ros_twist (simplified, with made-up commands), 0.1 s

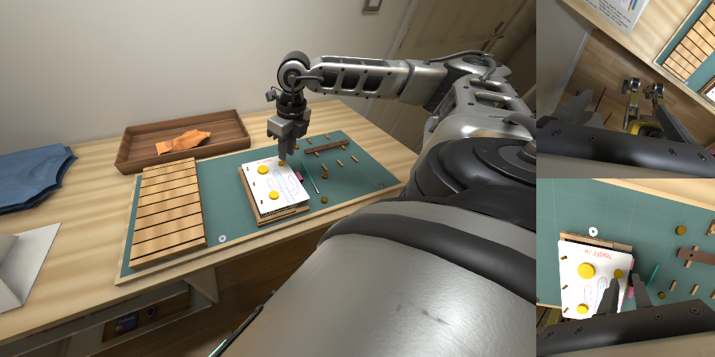R 364 -355 100, 0 0 -100, 6 -100 0, 24. L 298 248 364, 0 0 -100, 0 -100 0, 110. Base. Head -41 48. Camera 99 -52 428, 51 -45 -74, -66 -75 0

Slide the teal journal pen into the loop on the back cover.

right_twist: {linear: {x: -0.009, y: -0.036, z: 0.000}, angular: {x: -0.01, y: 0.01, z: 1.37}}
right_gripper: {position: 0.022}
left_twist: {linear: {x: 0.000, y: 0.000, z: 0.000}, angular: {x: 0.00, y: 0.00, z: 0.00}}
left_gripper: {position: 0.110}
cmd_vel: {linear: {x: 0.000, y: 0.000}, angular: {z: 0.00}}
head: {pan: 0.00, tilt: 0.00}
